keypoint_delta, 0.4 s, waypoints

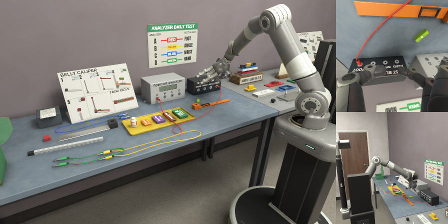R 307 474 1475, -35 86 36, -86 -16 -48, 27, tips 0 -26 158, 30 124 158, 0 24 160, -30 125 157. Base. Camera 604, 0 43 90, 100 1 0

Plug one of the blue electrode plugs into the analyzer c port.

R396453403514501501519506510t500500500i500501499m500500500r500500501
